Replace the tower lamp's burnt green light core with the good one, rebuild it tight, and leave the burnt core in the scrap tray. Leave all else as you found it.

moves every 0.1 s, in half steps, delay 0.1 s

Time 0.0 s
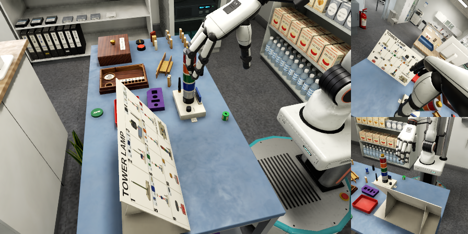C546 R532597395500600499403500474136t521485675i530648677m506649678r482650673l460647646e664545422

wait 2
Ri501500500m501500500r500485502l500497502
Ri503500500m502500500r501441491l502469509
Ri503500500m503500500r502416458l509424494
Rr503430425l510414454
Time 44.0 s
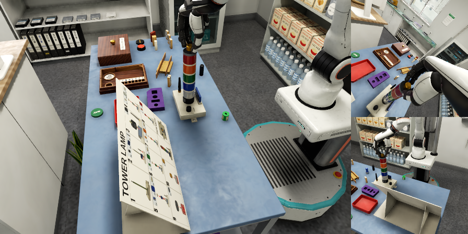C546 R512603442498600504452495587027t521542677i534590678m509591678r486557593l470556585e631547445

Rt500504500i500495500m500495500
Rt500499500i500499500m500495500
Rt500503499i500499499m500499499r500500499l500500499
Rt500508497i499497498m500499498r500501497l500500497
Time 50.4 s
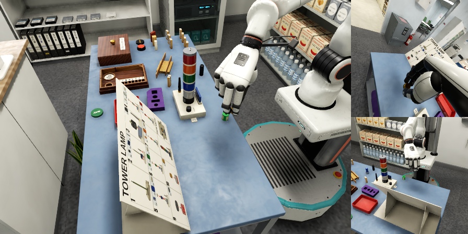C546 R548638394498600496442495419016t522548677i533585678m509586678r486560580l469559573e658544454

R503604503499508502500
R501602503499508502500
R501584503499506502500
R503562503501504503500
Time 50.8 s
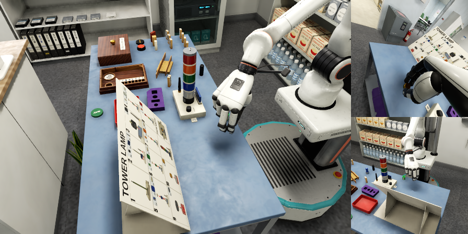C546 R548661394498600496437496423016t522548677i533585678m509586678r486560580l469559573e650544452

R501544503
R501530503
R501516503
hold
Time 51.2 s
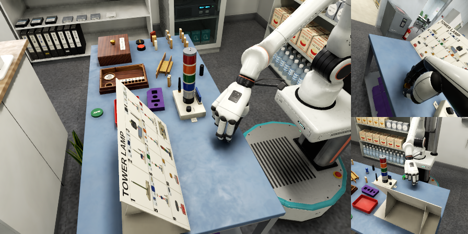C546 R548671395497600497435496424016t522548677i533585678m509586678r486560580l469559573e644544450

hold
R502504501t500507498i500497499m499497499r500501499
Rt500503499i500499499m500499499
Rt500499500i500501500m501500500r500499500
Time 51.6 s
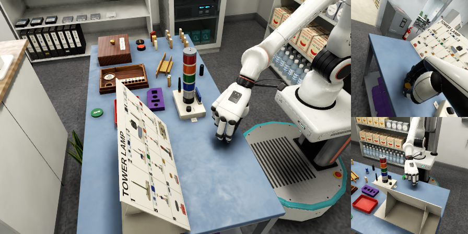C546 R548671395497600497435495424016t521548676i534586678m509586678r486560580l469559573e644544450

R502502501m501501500r500499500
Rt500498500i500501500m500501500
R502494501t500498500i500502500m500502500
R501466503498502499500t500495500i500505500m500504500r500500501l500500501
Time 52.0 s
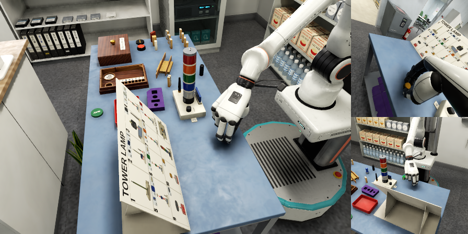C546 R548671395497600497435496424021t521545676i534588678m509589678r486559580l469559573e644545450

R499432502t500490500i500510500m500510500r500497504l501497504
R497406501499502497500t500486500i500514500m499514500r500498508l501497508
R497394501498502495500t500483500i500516500m499516500l500499505
R499388504498504495500t500486500i500514500m500513500r500500504l500499503
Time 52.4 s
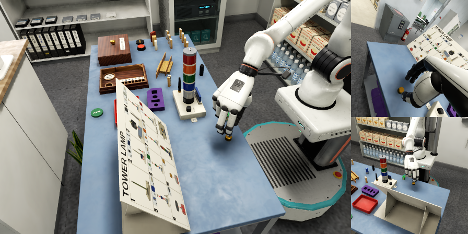C546 R548653394498600495434495425051t521531677i534603678m509603678r486557587l469556579e654544453

R497390508t500491500i500508500r500500503l500500502
R490390516498500495500r500500503
R480396525496498492500m500501500r500500503l501500502
R468406542495494490500r500500503l501500502
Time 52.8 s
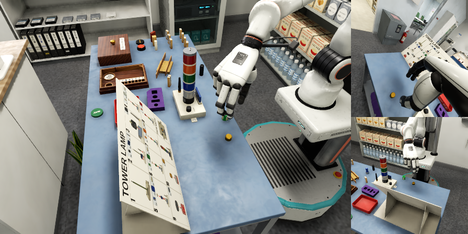C546 R547632396500600493433495426067t521522677i534611678m509611678r486557590l469556581e661544455

R458418557496490488500r500500503l501500503
R449430569495488485500
R444438578493486485500
R440446583493490485500
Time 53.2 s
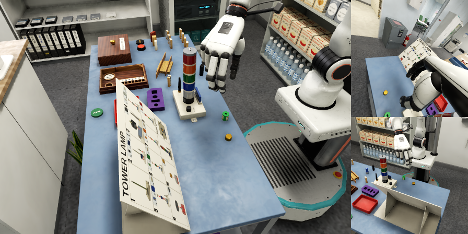C546 R537613411510599488440496420068t521522677i534611678m509611678r486557594l470556584e648544453

R440448583493496485500
R443448581492504486500
R443446581491512488500
R444446584490520488500
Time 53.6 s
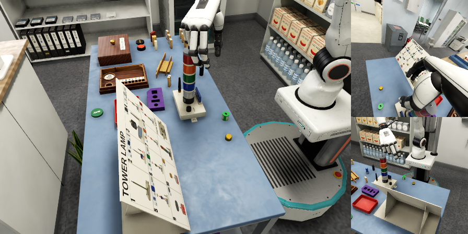C546 R525601428518596481438496421068t521522677i534611678m509611678r486557594l470556584e631547456

R447448581490526488500
R450452578491530488500
R454456573493534489500
R458470568493534491500
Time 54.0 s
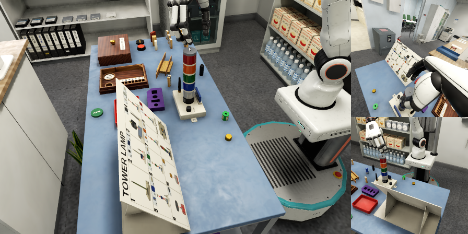C546 R514591444522593469422497437068t521522677i534611678m509611678r486557594l470556584e621551462

R460488564492534493500
R468528554492530493500
R476566542494524494500
R487592523496516494500
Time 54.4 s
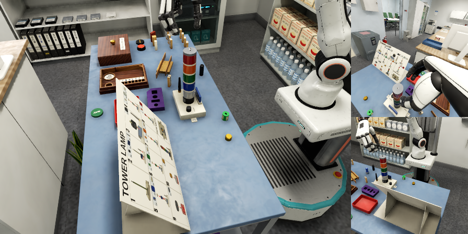C546 R506596455520589459411499455068t521522677i534611678m509611678r486557594l470556584e617553467

R497604509496510499500
R503610503496506499500
R504610501496504499500
R506604494498504499500
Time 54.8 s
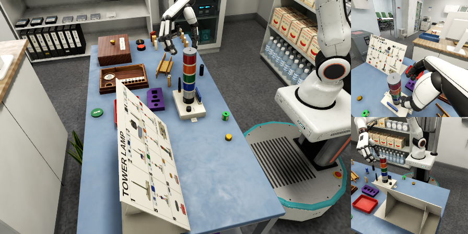C546 R505616456520587455408500460068t521522677i534611678m509611678r486557594l470556584e618553467

R510592484498504499500
R516560468
R523530453
R525510449
